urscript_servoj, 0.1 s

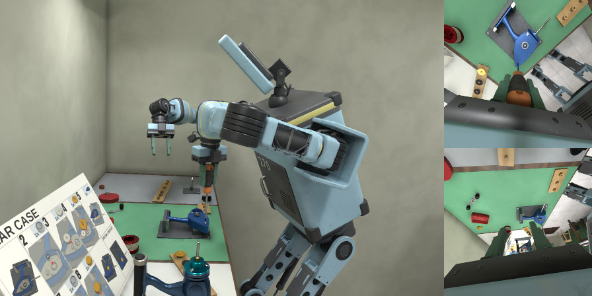R joints 105 69 -69 105 -63 81 127, 470 -288 230, 2 56 -83, -100 2 -1, 48. L joints 131 22 -95 121 -76 83 27, 356 39 204, 0 -1 -100, -94 -33 1, 32. Torso joints 422. Base. Camera 660 1098 540, -30 -93 -19, -95 30 7
servoj([1.8388, 1.2073, -1.2119, 1.8336, -1.1050, 1.4136, 2.2118]) # right
rq_move(143) # right
servoj([2.2887, 0.3834, -1.6528, 2.1070, -1.3313, 1.4486, 0.4678]) # left
rq_move(180) # left
set_torso([0.422])
set_base([0.000, 0.000, 0.0000])

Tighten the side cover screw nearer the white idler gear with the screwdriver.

servoj([1.8421, 1.2081, -1.2096, 1.8347, -1.1038, 1.4161, 2.2134]) # right
servoj([2.3437, 0.3778, -1.6987, 2.1097, -1.3067, 1.4063, 0.9611]) # left
rq_move(255) # left
set_torso([0.421])
